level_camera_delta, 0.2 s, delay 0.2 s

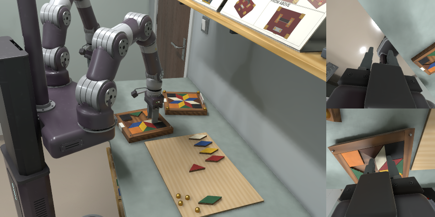R -5 707 1197, 1 100 0, 44 0 -90, 37. L -318 597 1453, 1 100 1, 82 -1 -57, 42. Base. Camera 756, 3 48 88, 100 -6 0

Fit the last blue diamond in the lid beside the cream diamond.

R534475478500494501502 L500500500500500500500 B500500500
